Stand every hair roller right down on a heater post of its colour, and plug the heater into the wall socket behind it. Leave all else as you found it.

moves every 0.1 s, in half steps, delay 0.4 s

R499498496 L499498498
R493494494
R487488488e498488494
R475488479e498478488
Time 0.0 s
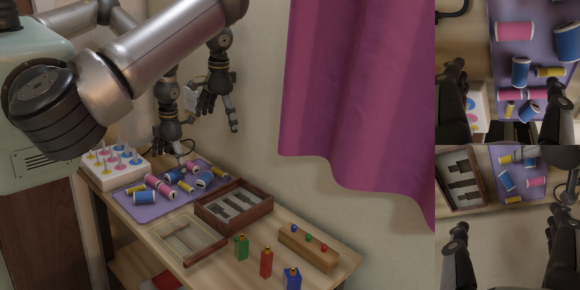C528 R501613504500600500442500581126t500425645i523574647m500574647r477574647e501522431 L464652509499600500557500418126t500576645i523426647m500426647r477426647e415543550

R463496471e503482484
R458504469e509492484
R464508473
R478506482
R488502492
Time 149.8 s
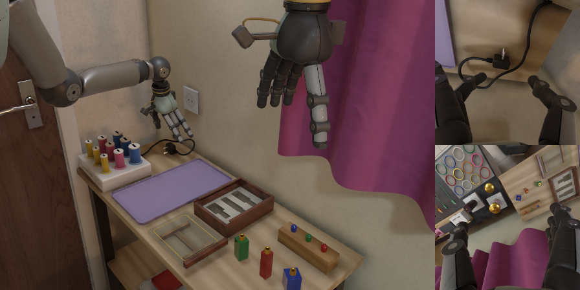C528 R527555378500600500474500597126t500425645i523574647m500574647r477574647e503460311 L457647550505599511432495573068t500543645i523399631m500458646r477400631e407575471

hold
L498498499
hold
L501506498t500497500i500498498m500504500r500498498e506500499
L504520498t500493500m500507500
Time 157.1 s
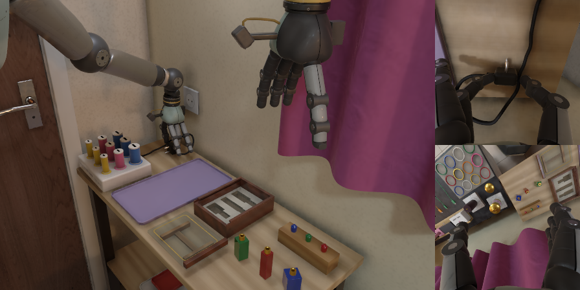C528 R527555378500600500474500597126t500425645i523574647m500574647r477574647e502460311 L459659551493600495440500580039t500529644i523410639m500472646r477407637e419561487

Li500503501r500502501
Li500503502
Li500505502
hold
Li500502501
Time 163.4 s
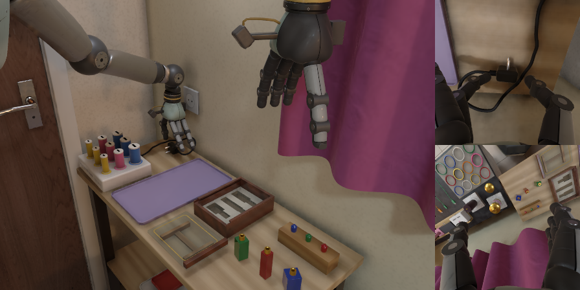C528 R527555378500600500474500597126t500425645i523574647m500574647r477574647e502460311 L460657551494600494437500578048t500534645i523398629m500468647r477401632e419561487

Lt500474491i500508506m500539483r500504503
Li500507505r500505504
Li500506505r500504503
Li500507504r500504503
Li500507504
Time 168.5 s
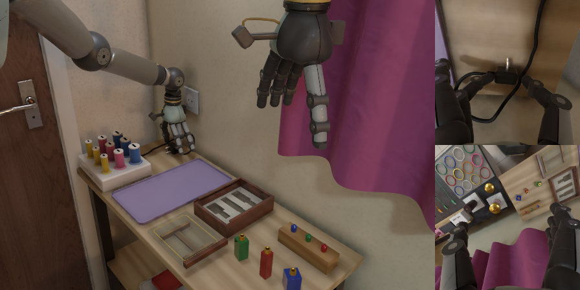C528 R527555378500600500474500597126t500425645i523574647m500574647r477574647e503460311 L460659551493600495437500578061t500540645i523403634m500461647r477399631e419560487

L498464496
L500462497e499512484
L498464496e501510486
L500472497
L500488497
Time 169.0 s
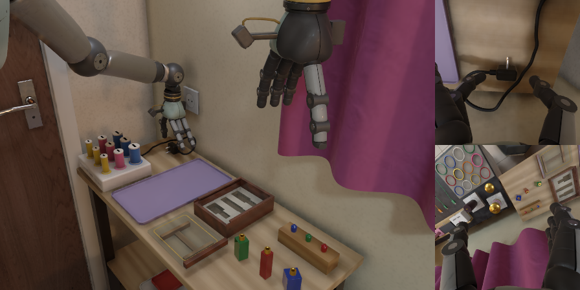C528 R527555378500600500474500597126t500425645i523574647m500574647r477574647e502460310 L460653551494600495437500578070t500545645i523397629m500457647r477400631e417564484

L498510496
L497522498
L498516499
hold
hold
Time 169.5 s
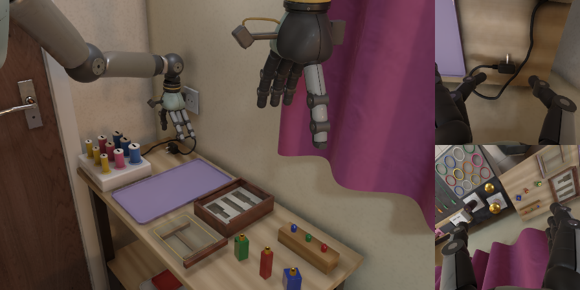C528 R527555378500600500474500597126t500425645i523574647m500574647r477574647e503460311 L460647550493600495437500578069t500544645i523397629m500458647r477399631e417565482

hold
hold
hold
L498512496500502500500t500497500m500504500r500498498
L498526496500504500500t500493500m500507500
L500528497500506500500t500490500m500510500
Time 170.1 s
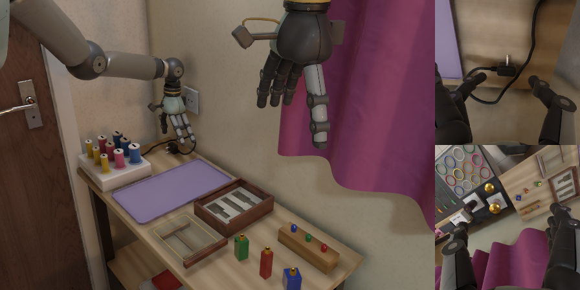C528 R527555378500600500474500597126t500425645i523574647m500574647r477574647e503460310 L460650551493600494437500578069t500544645i523397629m500458647r477399631e417564483

L501524496t500488500m500511500
L501520496t500488500m500512500
L497516498t500488500m500511500
L498510496t500496499i500501501m500505499
Lt500488497i500504504m500519495r500500499
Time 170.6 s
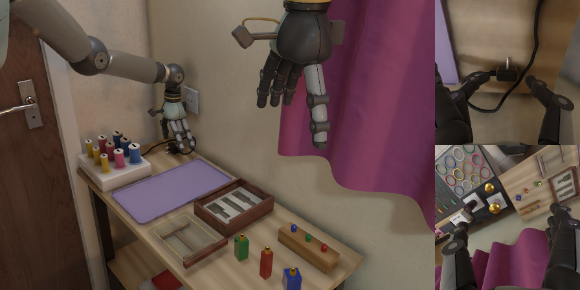C528 R527555378500600500474500597126t500425645i523574647m500574647r477574647e503460311 L461657550493600494440500580051t500536645i523397629m500467647r477400632e419561486

Lt500479493i500506505m500532488r500503502
L498506493t500473490i500506505m500539482r500505504
Li500506505m500538483r500505504
Lt500474491i500506505r500503502
Li500507505r500502502
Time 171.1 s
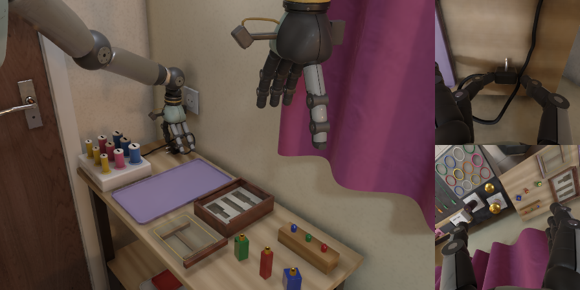C528 R527555377500600500474500597126t500425645i523574647m500574647r477574647e503460311 L461659551493600495439500580039t500530645i523400632m500473646r477403634e420559488

hold
Lr500503502
Li500504502
Li500505503
Li500505503
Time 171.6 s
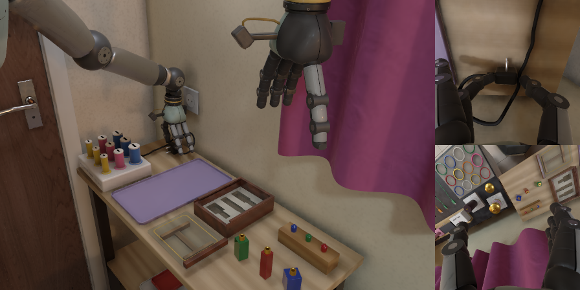C528 R527555377500600500474500597126t500425645i523574647m500574647r477574647e503460311 L461659551493600495440500580038t500529644i523410639m500473646r477409639e420559488

Li500505503
hold
Li500502501
hold
hold
Li500501500
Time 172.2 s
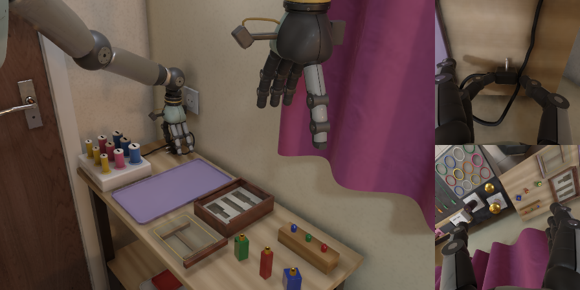C528 R527555377500600500474500597126t500425645i523574647m500574647r477574647e503460311 L461659551493600495440500580038t500529644i523417643m500473646r477410640e420559488

hold
Li500501500
Li500502501
Li500503501
hold
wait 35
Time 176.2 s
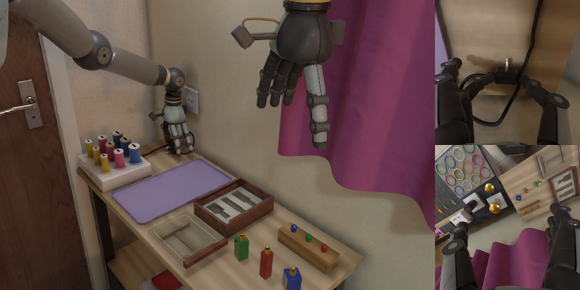C528 R527555377500600500474500597126t500425645i523574647m500574647r477574647e503460311 L461659551493600495439500580038t500529644i523422645m500473646r477410640e420559488

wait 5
L498502493r500500499
L498500493t500479493i500496498m500532487r500498498
Lt500491498i500487493m500515496r500496497
L496498495t500503500i500481489m500498500r500489492
L495494496t500505501i500483489m500494501
L495488496t500506501i500487491m500493501r500490492
L496478492t500505501i500492493m500494500r500496496
L492470487t500504501m500498500r500496496
L480470477t500501500r500496496
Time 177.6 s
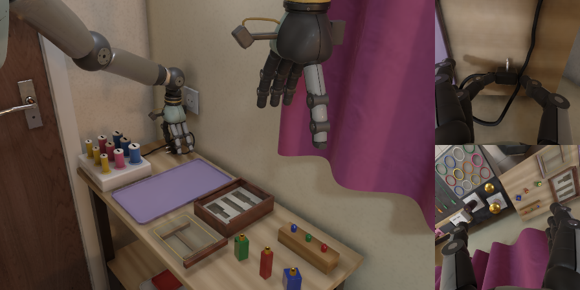C528 R527555378500600500474500597126t500425645i523574647m500574647r477574647e503460311 L460658551493600495440500580041t500531644i523408637m500471646r477407637e420560487

L470480470m500501500
L468500469t500499500i500498498
L473518472500502500500r500498498
L483528482i500498498r500498498
L492528491i500495495
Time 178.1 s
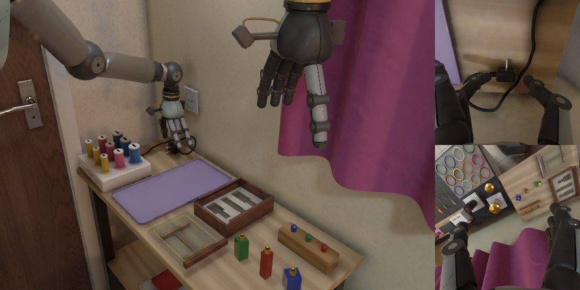C528 R527555378500600500474500597126t500425645i523574647m500574647r477574647e502459310 L457653548493600495440500580052t500535645i523402633m500466647r477402633e413568480

L495514496r500498498
hold
hold
hold
L500498497
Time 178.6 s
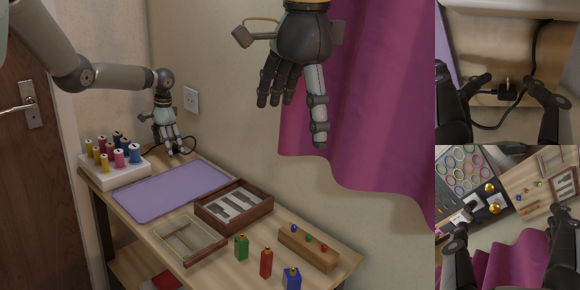C528 R527555378500600500474500597126t500425645i523574647m500574647r477574647e503460311 L452659544493600495440500580051t500535645i523403634m500466647r477403634e410571477

hold
L504500501
L511504506500498500500
L516504512
L519502514
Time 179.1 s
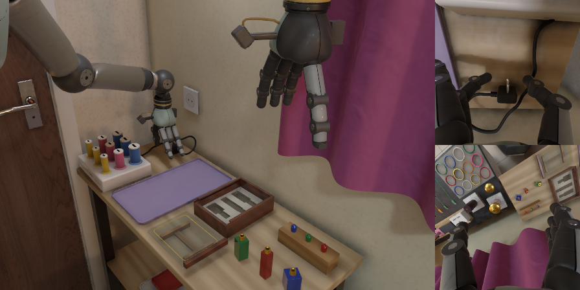C528 R527555378500600500474500597126t500425645i523574647m500574647r477574647e503460311 L452659543493600495440500580050t500535645i523402633m500466647r477405635e410571477

L521496516
L522490514501500498500
L521490516
L518494513
L513496510
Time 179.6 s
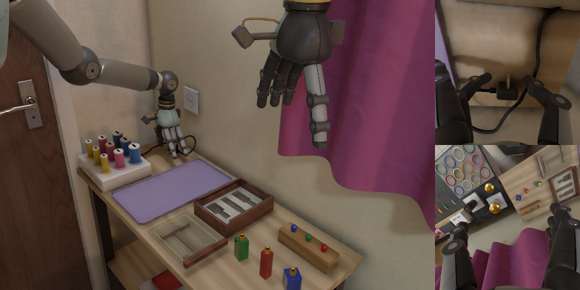C528 R527555378500600500474500597126t500425645i523574647m500574647r477574647e503460311 L456660546493600494439500579050t500534645i523402633m500466647r477405635e415565483

L505496504
Lt500501499
hold
hold
hold
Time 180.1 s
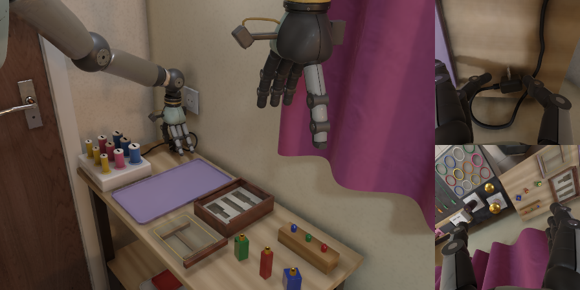C528 R528555378500600500474500597126t500425645i523574647m500574647r477574647e503460311 L461660550493600494439500579050t500534645i523402633m500466647r477405635e420559488

hold
L498496493
hold
Lt500500501
hold
